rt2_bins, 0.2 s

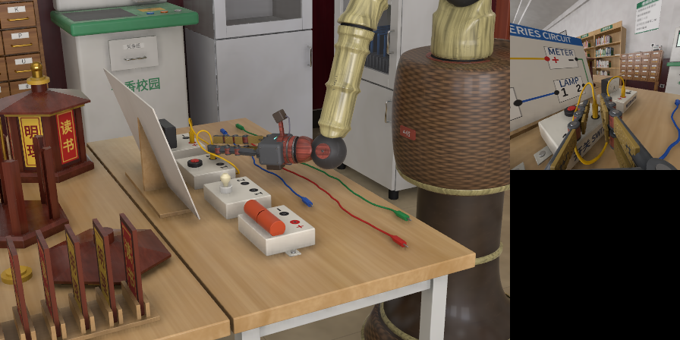R 717 -68 848, 63 -77 -7, -77 -63 1, 22. Camera 1400 1476 1407, -42 -84 -35, -89 46 -3

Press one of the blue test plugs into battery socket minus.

0 116 142 134 132 129 126 213
